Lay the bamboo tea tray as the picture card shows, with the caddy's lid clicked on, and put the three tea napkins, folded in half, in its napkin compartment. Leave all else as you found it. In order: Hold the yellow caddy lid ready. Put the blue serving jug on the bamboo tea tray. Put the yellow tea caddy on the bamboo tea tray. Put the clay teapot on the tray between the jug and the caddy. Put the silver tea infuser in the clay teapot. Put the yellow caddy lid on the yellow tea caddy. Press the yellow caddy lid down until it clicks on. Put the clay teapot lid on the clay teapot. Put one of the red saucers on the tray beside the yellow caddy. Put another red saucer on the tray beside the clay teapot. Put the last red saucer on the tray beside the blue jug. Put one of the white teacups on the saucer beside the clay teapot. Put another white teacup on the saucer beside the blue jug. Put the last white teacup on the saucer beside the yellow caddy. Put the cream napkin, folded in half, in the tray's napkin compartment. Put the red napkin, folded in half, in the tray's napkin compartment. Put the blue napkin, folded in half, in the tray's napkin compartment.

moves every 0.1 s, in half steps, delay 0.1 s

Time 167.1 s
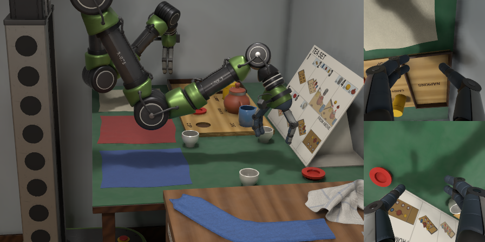C522 R574674654500600500423500564079t500452645i512547647m488547647e483656660 L492671820500600500509500600060t500539645i512462647m488462646e431665767

R588520422499518498500
R590528430499520498500
R589532435499518498500
R573528451499514498500
R554520465499510498500
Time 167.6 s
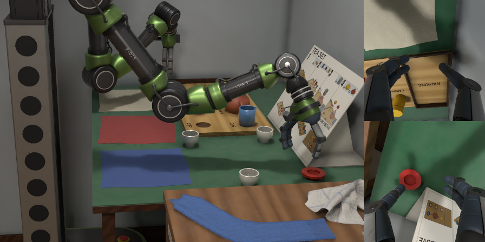C522 R591678639500600500432500573079t500452645i512548647m488547647e497647655 L492671820500600500509500600060t500539645i512462647m488462646e431665767

R530510480
R513504491
hold
hold
L498500501
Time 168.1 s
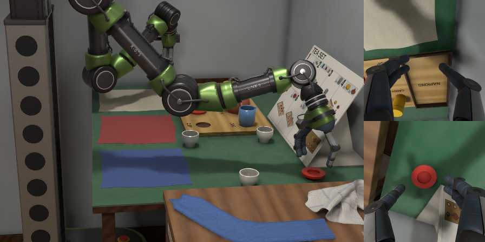C522 R599681634500600500435500576079t500452645i512548647m488547647e503643653 L492671820500600500509500600060t500539645i512462647m488462646e430665767

hold
R498502501
R497508499
R497518499502500499500
R497530499
R497538499
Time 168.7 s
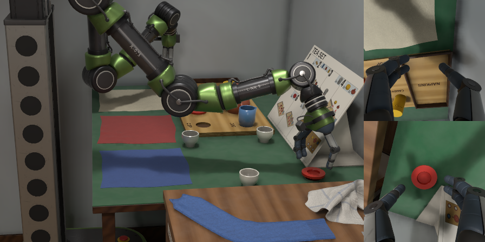C522 R599683634500600500435500576079t500452645i512548647m488547647e502643653 L492671821500600500509500600060t500539645i512462647m488462646e430665767

R497542499
R499538498
R499532498
R499524498i500499500m500499500
R497514499
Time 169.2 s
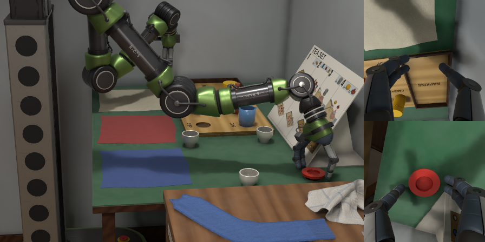C522 R599690634500600500435500576079t500452645i512548647m488547647e501644653 L492671821500600500509500600060t500539645i512462647m488462646e431665767

R498508501
hold
hold
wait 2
Rt500506500i500495500m500495500
hold
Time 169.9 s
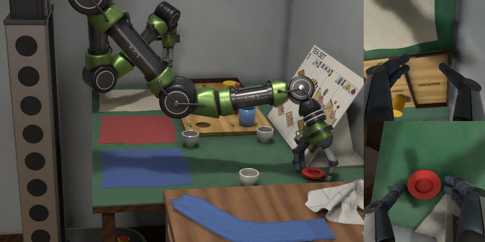C522 R599692634501600500435500576078t500452645i512547647m488547647e501644653 L492671821500600500509500600060t500539645i512462647m488462646e430665767

Rt500506500i500495500m500495500
Rt500506500i500495500m500495500
Rt500505500i500495500m500495500
Rt500505500i500495500m500495500
Rt500500501i500499500m500495500
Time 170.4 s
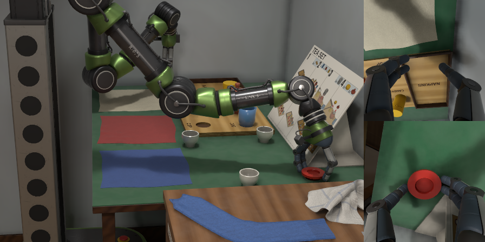C522 R599692634501600500435500576062t500460645i512540647m488540647e501644653 L492671821500600500509500600060t500539645i512462647m488462646e430665767

Rm500495500
Rt500503500i500498500m500499500
Rt500508499i500496500m500498500
Rt500509498i500494499m500497499
hold
Rt500507499i500493499m500494499
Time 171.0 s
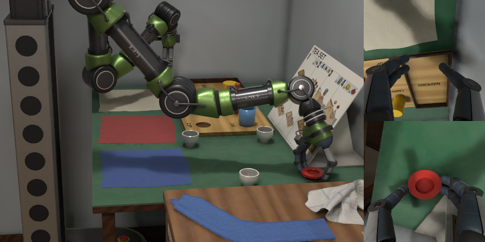C522 R599692634501600500435500576059t500462645i512539647m488538647e501644653 L492671821500600500509500600060t500539645i512462647m488462646e430665767

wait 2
R497492499
R497486499
R497474499
R496464500
R489454502
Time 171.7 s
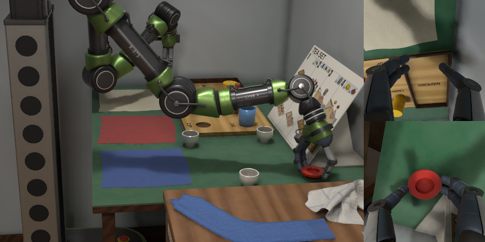C522 R598691634501600500435500576059t500462645i512539646m488537646e501644653 L492671821500600500509500600060t500539645i512462647m488462646e430665767

R479450509500498500500
R462448522500494500500
R443448537501492502500
R425452553501488502500
R414456563501486502500
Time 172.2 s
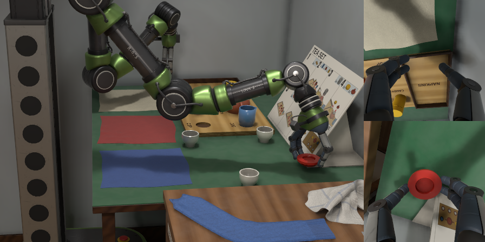C522 R594681637501600500434500575059t500462645i512539646m488537646e498647654 L492671821500600500509500600060t500539645i512462647m488462646e430665767

R411466569500484500500
R414478570500484500500
R421488573501484502500
R425494575501484502500
R430498579501484502500
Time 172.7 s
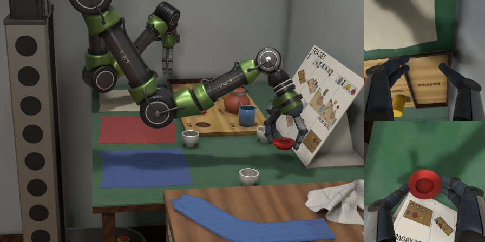C522 R577675650501600500426501568059t500462645i512539646m488537646e485655659 L492671821500600500508500600060t500539645i512462647m488462646e431665767

R429498582500484500500
R431500585501484502500
R431498588501484502500
R430500591501484502500
R431500592500484500500
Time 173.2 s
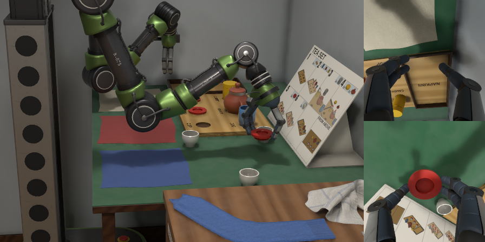C522 R564675666501600500419500559059t500462645i512539646m488537646e474659663 L492671821500600500509500600060t500539645i512462647m488462646e431665767

R432500594500482500500
R433498596501482502500
R435498594501482502500
R437498593501484502500
R437500591501484502500
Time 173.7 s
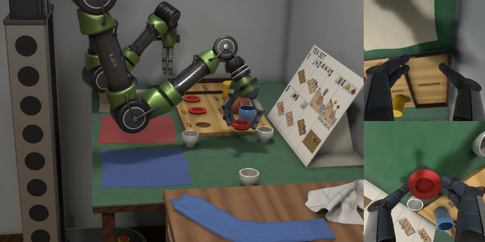C522 R550675685501600500413500549059t500462645i512539646m488537646e465662666 L492671821500600500509500600060t500539645i512462647m488462646e431665767

R438500588500484500500
R437500583500484500500
R437502583500482500500
R436510582501482502500
R434518583501480502500
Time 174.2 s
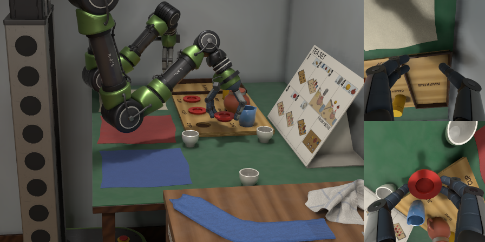C522 R538675703501600500408501539059t500462645i512539646m488537646e459663669 L492671821500600500509500600060t500539645i512462647m488462646e431665767

R437526579501482502500
R443530575503482501500
R454534561
R466534546503492501500
R477532531
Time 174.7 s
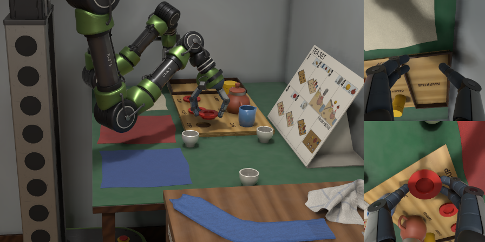C522 R527680718500600500404500528059t500462645i512539646m488537646e454664670 L492671821500600500509500600060t500539645i512462647m488462646e431665767

R485530521500498500500
R492524513
R495516508
R497510502
hold
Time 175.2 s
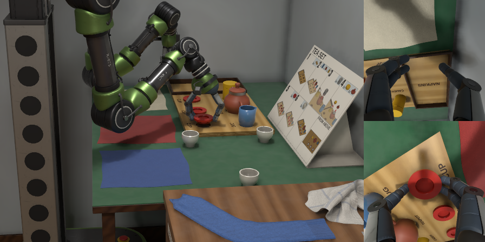C522 R524686723500600500403500526059t500462645i512539646m488537646e453664669 L492671821500600500509500600060t500539645i512462647m488462646e431665767

hold
R499498498
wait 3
R499500498
R499502498
R499506498
R499508498
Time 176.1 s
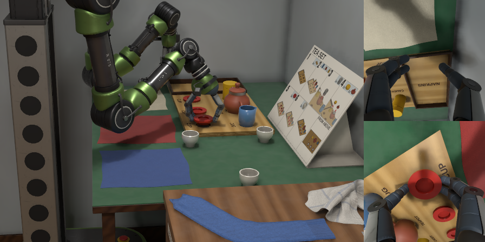C522 R524686723500600500403500526059t500462645i512539646m488537646e453664669 L492671821500600500509500600060t500539645i512462647m488462646e431665767

R499510498
R499510498
R499508498
R499506498
hold
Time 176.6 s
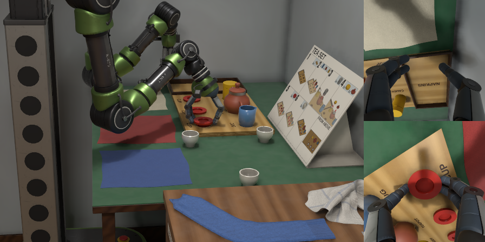C522 R524688723500600500403500526059t500462645i512539646m488537646e452664668 L492671821500600500509500600060t500539645i512462647m488462646e431665767

hold
Rt500505500i500495500m500496500
Rt500502500i500498500m500499500
Rt500499500i500501500m500501500
Rt500498500i500502500m500502500
Rt500497500i500504500m500504500
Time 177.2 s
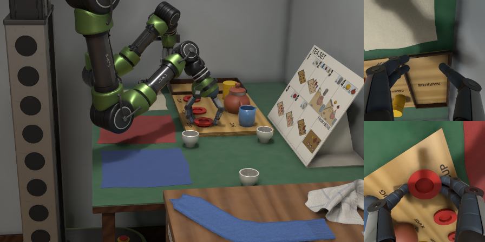C522 R524689723500600500403500526061t500461645i512539646m488538646e452664668 L492671821500600500509500600060t500539645i512462647m488462646e431665767

Rt500496500i500505500m500505500
Rt500493500i500509500m500510500
Ri500510500m500510500
Ri500509500m500509500
hold
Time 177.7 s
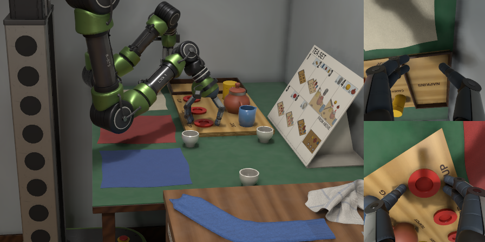C522 R524689723500600500403500526077t500454645i512548646m488547646e452664668 L492671821500600500509500600060t500539645i512462647m488462646e431665767

hold
hold
R499494498i500500501m500500501
R499486498
R499472498i500498500m500498500
R501458497i500497500m500497500
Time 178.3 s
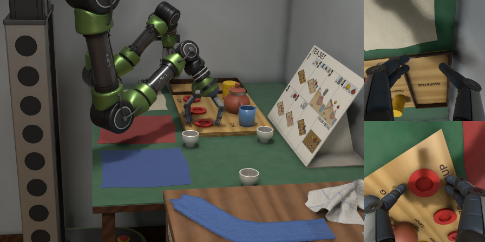C522 R524688723500600500403500526081t500453645i512552647m488550647e452664669 L492671821500600500509500600060t500539645i512462647m488462646e431665767

R510450489i500496500m500497500
R521446474500504500500t500503500i500499500m500499500
R545448452500508500500t500506500i500497500m500497500
R565450432500512500500t500501500i500500499m500500499
R585456419500516500500t500504500i500496500m500496500
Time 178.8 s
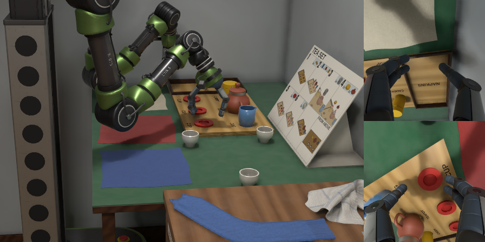C522 R528678719500600500404500528074t500456645i512548647m488547647e455663671 L492671821500600500509500600060t500539645i512462647m488462646e431665767

R596462416500518500500t500499500i500496500m500497500
R601474425500520500500
R602484437499520498500t500499500i500497500m500498500
R606494450499522498500
R607500459499524498500t500501500i500499500
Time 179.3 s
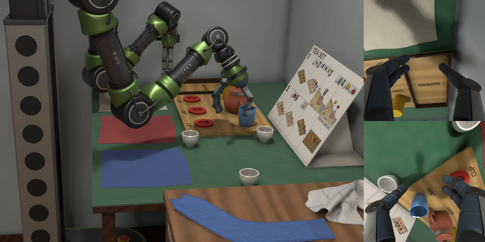C522 R548673704499600501408499540070t500456645i512544647m488543647e466661673 L492671821500600500509500600060t500539645i512462647m488462646e431665767

R611506469499526498500i500499500m500499500
R608510475499526498500
R591510482499522498500
R567510490501516497500
R537506495
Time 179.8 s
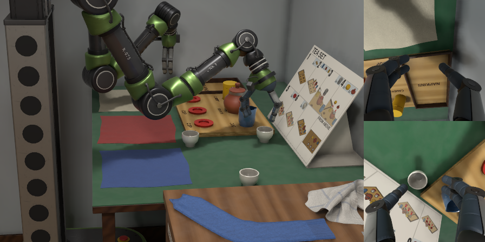C522 R568674699499600500416499555069t500457645i512543647m488543647e481655676 L492671821500600500509500600060t500539645i512462647m488462646e431665767

hold
hold
R501498497500502500500
hold
hold
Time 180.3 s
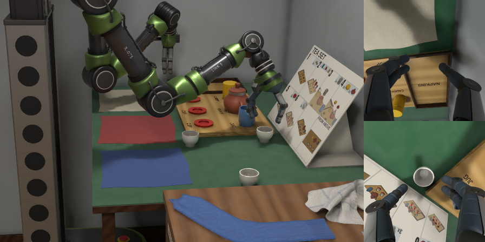C522 R572675699500600500418500557069t500457645i512543647m488543647e484653676 L492671821500600500509500600060t500539645i512462647m488462646e431665767

hold
R497506499
R497512499
R498526497
R498536497i500499500
R500542496
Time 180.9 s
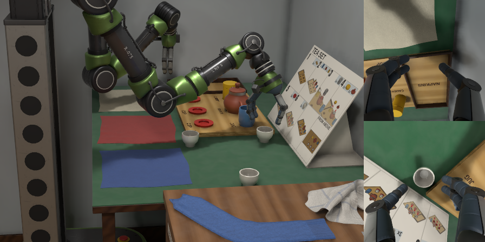C522 R572677699500600500418500557069t500457645i512543647m488543647e484653676 L492671821500600500509500600060t500539645i512462647m488462646e431665767

R498542497
R499538498
R499532498499498498500t500501500
R499522498m500499500
R499514498
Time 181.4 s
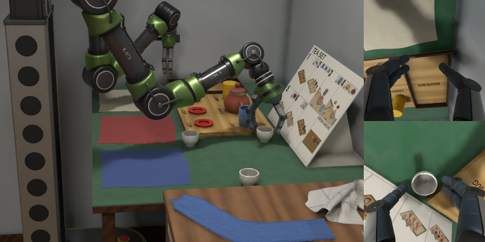C522 R572685698500600500418500557068t500457645i512542647m488543647e482654675 L492671821500600500509500600060t500539645i512462647m488462646e431665767

hold
hold
R497500499
hold
hold
Rt500505500i500495500m500495500
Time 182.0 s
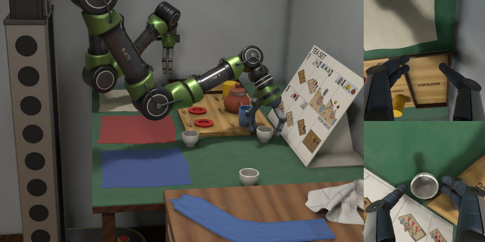C522 R572687698500600500418500557067t500458645i512542647m488542647e481655675 L492671821500600500509500600060t500539645i512462647m488462646e431665767

hold
Rt500505500i500495500m500495500
Rt500505500i500495500m500495500
Rt500505500i500495500m500495500
Rt500505500i500495500m500495500
Rt500505500i500495500m500495500
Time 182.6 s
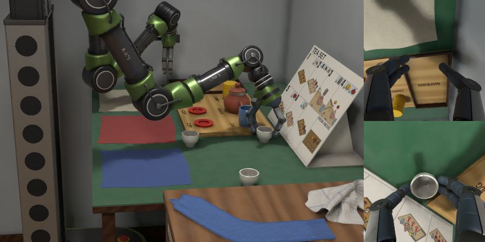C522 R572687698500600500418500557051t500466645i512534647m488534647e481655675 L492671821500600500509500600060t500539645i512462647m488462646e431665767

Rt500505500i500495500m500495500
Rt500499500i500495500m500495500
Rt500502500i500498500m500498500
Rt500507499i500496499m500496499
Rt500510498i500496499m500496499
hold
Rt500509498i500493499m500493499
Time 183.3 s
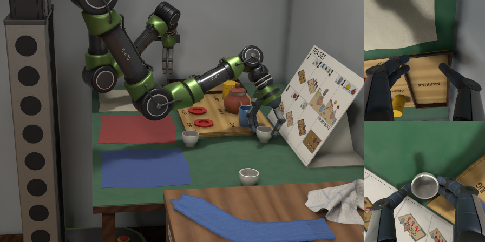C522 R572687698500600500418500557045t500469645i512531647m488531647e481655675 L492671821500600500509500600060t500539645i512462647m488462646e431665767

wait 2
R499492498
R499486498
R499472498
R497462499
R488456500
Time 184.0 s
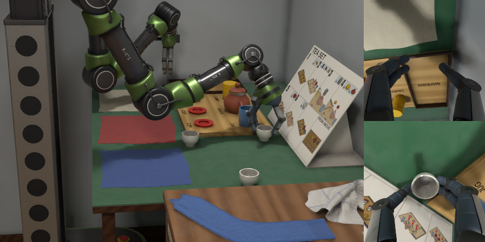C522 R572685698500600500418500557044t500469645i512531647m488531647e482655675 L492671821500600500509500600060t500539645i512462647m488462646e431665767

R476454499500496500500
R451456501500492500500
R426458503500486500500
R403464505501482502500
R394468509501480502500
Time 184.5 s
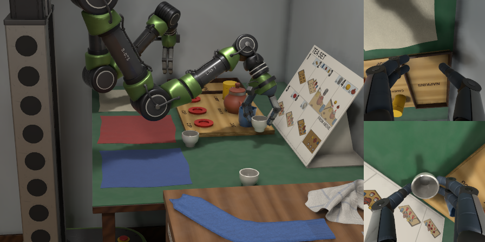C522 R566677698501600500416501554044t500469645i512531647m488531647e479656675 L492671821500600500509500600060t500539645i512462647m488462646e431665767

R400474515501480502500
R408482524500480500500
R414486537500480500500
R416490550500480500500
R419490562499478503500
